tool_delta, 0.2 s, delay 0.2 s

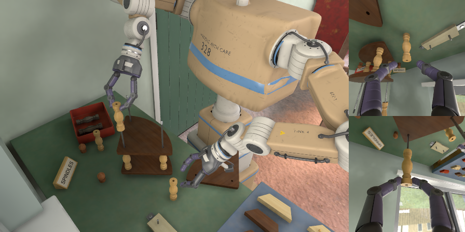R -172 473 595, -27 76 -59, 91 0 -41, 18, tips 0 -18 146, 0 17 146. L 32 670 476, -64 77 2, -2 1 -100, 43, tips 0 30 146, 0 -29 147. Base. Camera 802, 0 66 75, 100 0 0

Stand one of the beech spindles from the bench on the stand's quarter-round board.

R543500551500500500485t500520492i500474487 L500500500500500500501t500500500i500500500 B500500500
